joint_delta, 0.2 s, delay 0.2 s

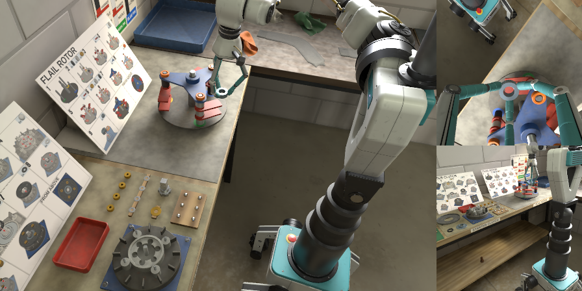R joints 108 49 -93 134 99 -91 71, 456 -143 974, 5 -4 -100, 97 23 4, 29, tips 0 -21 198, 17 11 198, -18 11 198. Torso joints 307. Base. Camera 234 673 1624, 18 -66 -73, -95 -31 5

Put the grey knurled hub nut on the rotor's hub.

R506495531433535464001485t500526491i469479485m532480485 T499 B500500500
